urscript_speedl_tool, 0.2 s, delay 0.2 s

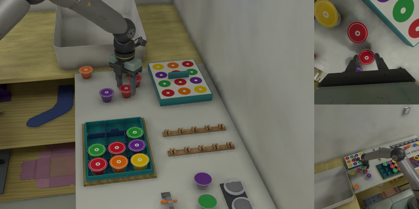R -103 803 1169, 0 100 0, 81 0 -58, 51. Camera 843, 1 60 80, 100 -1 0

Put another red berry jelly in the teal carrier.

speedl(in_tool([-0.041, 0.026, -0.145, 0.00, 0.00, 0.00]), a=5)
rq_move(141)
